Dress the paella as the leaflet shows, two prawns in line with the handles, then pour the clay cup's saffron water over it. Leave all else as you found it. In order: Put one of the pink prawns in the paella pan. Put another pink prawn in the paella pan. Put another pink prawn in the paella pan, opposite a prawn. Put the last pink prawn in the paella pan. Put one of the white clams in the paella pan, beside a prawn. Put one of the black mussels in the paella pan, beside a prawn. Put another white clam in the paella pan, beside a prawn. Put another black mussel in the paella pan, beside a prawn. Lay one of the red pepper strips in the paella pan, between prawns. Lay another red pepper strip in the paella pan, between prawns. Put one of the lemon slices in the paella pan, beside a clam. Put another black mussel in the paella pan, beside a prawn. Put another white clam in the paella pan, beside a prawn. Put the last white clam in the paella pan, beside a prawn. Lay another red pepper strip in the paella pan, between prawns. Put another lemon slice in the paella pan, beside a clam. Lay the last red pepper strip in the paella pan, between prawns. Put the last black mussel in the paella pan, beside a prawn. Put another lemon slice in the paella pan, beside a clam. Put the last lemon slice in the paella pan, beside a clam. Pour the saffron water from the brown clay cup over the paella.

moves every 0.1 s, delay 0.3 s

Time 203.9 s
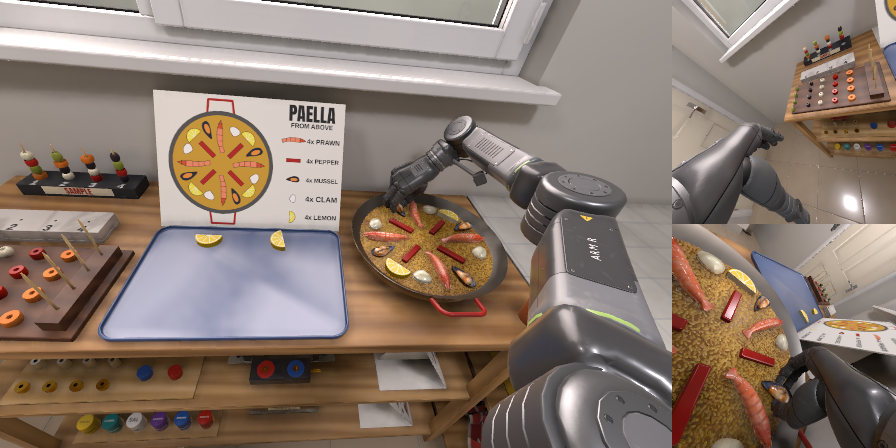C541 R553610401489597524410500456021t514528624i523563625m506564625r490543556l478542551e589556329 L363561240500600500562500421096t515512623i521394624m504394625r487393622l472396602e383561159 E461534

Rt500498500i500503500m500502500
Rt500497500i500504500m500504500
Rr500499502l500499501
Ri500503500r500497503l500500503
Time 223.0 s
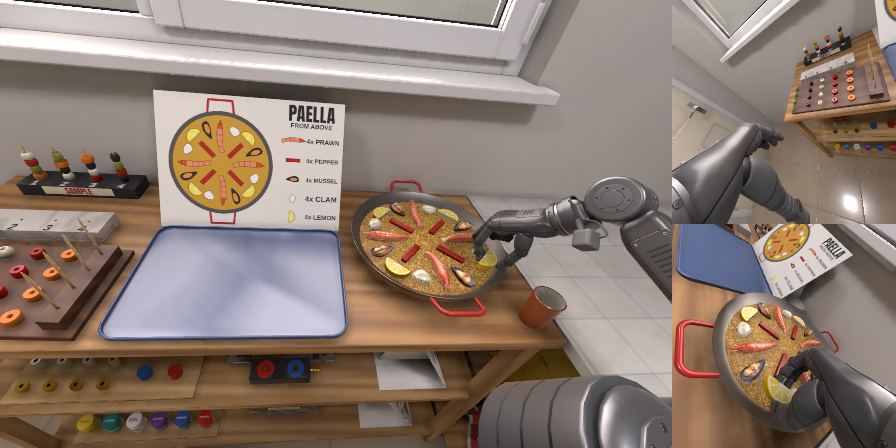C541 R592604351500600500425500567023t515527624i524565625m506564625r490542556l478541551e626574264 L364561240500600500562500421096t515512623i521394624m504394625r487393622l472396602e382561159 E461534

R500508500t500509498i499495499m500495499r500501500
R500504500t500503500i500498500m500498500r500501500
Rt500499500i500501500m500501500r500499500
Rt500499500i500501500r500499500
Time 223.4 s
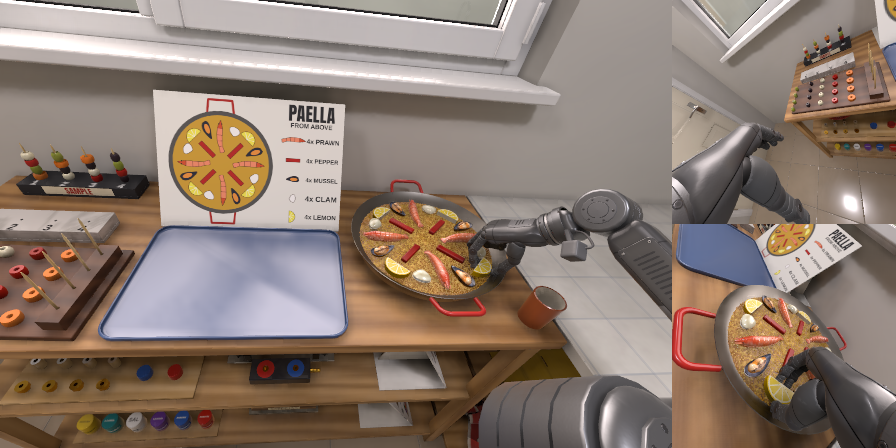C541 R591610352500600500425500566023t515527624i524565625m506564625r490542556l478541551e625575264 L364561240500600500562500421096t515512623i521394624m504394625r487393622l472396602e382561159 E461534

Rt500498499i500502499m500502499
Rt500497500i500502500
Rt500494500i500506500m500506500r500500501l500499501
Rt500493501m500506500r500498503l501497503
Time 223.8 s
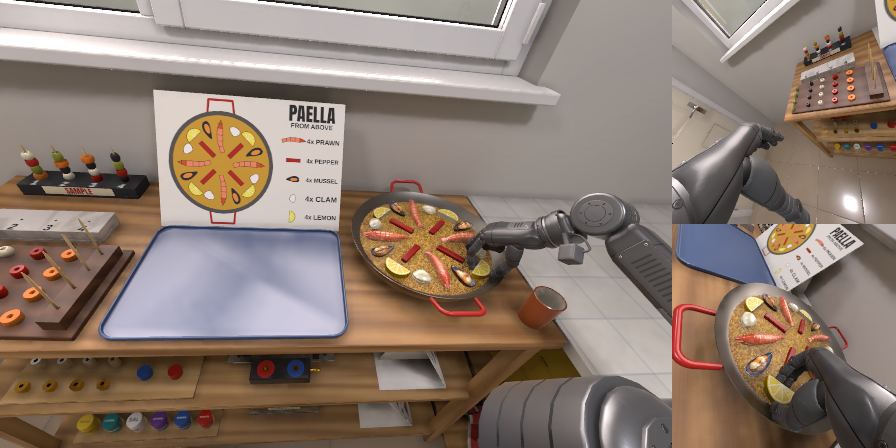C541 R592611352500600500425500566027t515525624i524567626m506567626r490542556l478541551e626575264 L364561240500600500562500421096t515512623i521394624m504394625r487393622l472396602e383561159 E461534

Rt500492501i500503500m500504500r500499506l500498505
R500500500t500492501r500499504
R500496500t500491501l500500502
R501488499t500491501r500500502l501500502e500501500
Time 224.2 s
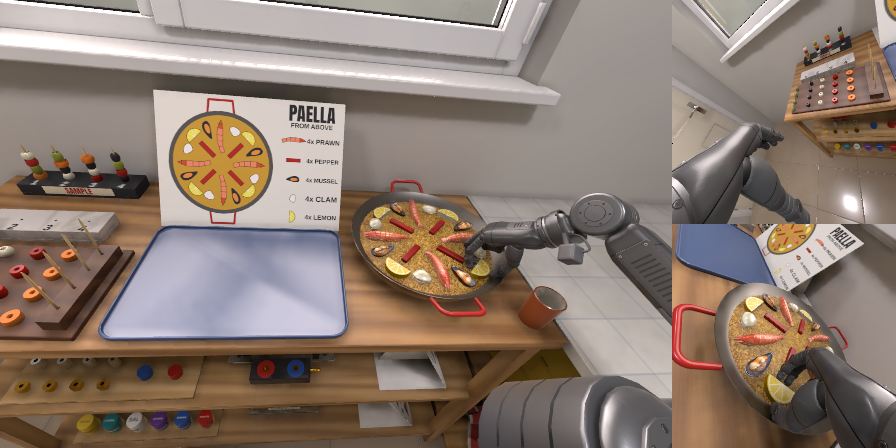C541 R591611352500600500425500566034t515524624i524572626m506573625r490540559l479539554e626575264 L364561240500600500562500421096t515512623i521394624m504394625r487393622l472396602e383561159 E461534

R503476498499500502500t500491501e500499504
R506465496497500503500r500500502e501495506
R513464493492499507500t500490500i500505500m500505500r500500502l500500502e501493509
R522472488487497511500t500491500i500511500m500511500r500500502
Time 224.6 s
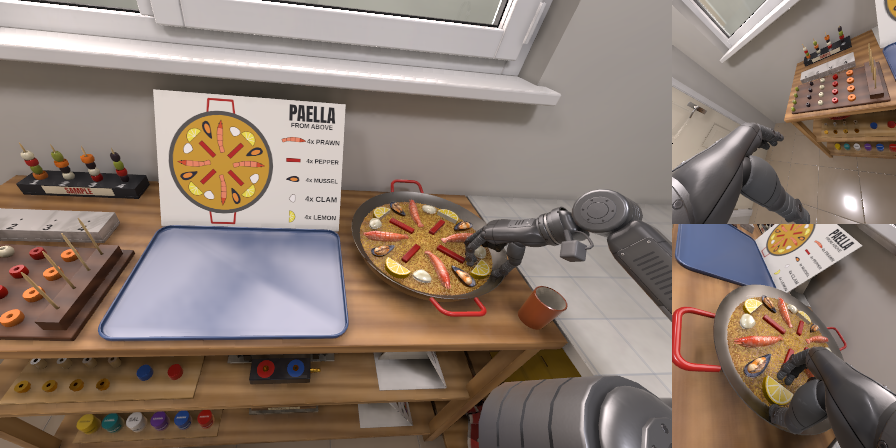C541 R592607351500600500425500566039t515518625i524572626m506573625r490540563l479539557e626575264 L364561240500600500562500421096t515512623i521394624m504394625r487393622l472396602e382561159 E461534

R534483482480495517500t500489500i499515500m500515500r500500502
R544494477473494521500t500491500i499514500m500513500l500500501
R546500475471494522500t500495500e500478524
R542502477473494519500e499472526
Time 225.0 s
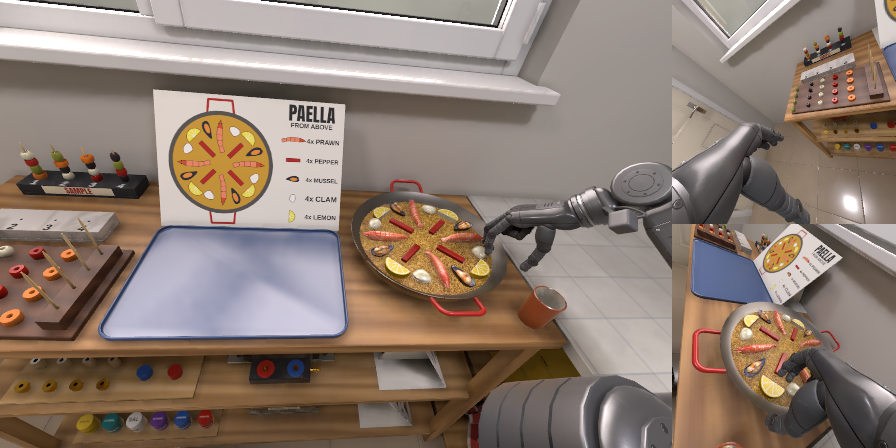C541 R598596348489599488424499565057t515508625i524580626m507581626r490540565l479539559e626573267 L364561240500600500562500421096t515512623i521394624m504394625r487393622l472396602e383561159 E461534

R532501482479496514500e498475524
R521501488485497509500m500501500
R511500493491498505500
R504500497
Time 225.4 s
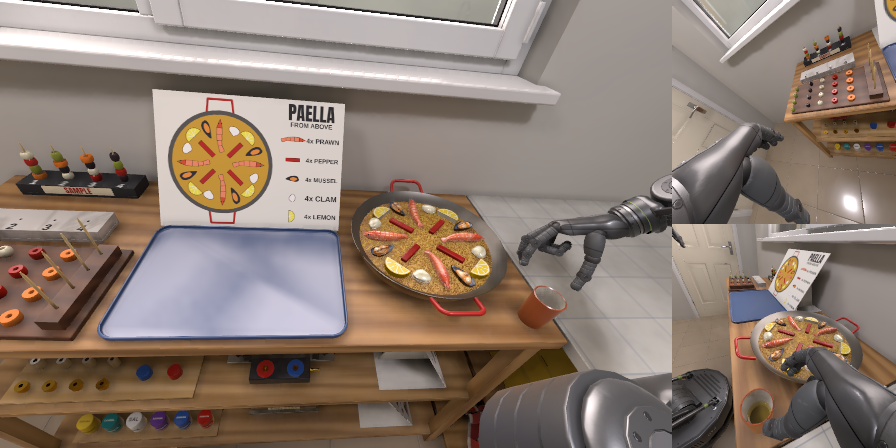C541 R615595336464580452419499558075t515502625i523591626m507591626r490540566l478539560e625563277 L364561240500600500562500421096t515512623i521394624m504394625r487393622l472396602e382561159 E461534

hold
hold
hold
R495502500
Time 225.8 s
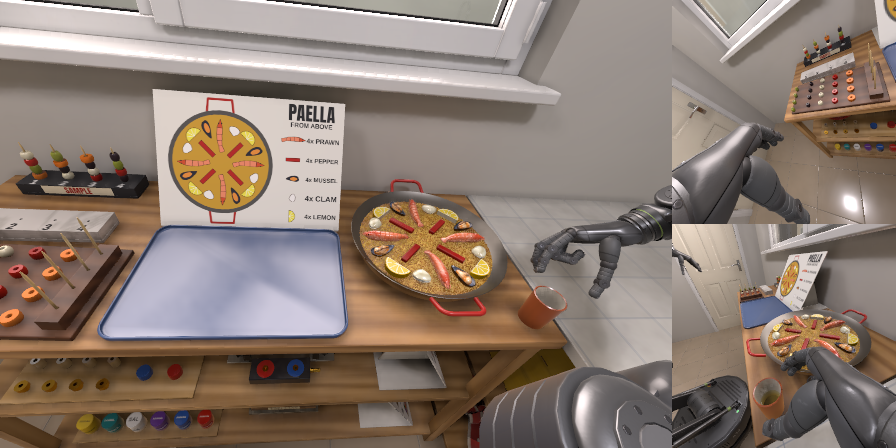C541 R618595334461574445418499557075t515502625i523592626m507591626r490540566l478539560e625562281 L364561240500600500562500421096t515512623i521394624m504394625r487393622l472396602e382561159 E461534

R490507499
R487513495
R487518491
R489521489
R490520489500500500500i500499500m500497500
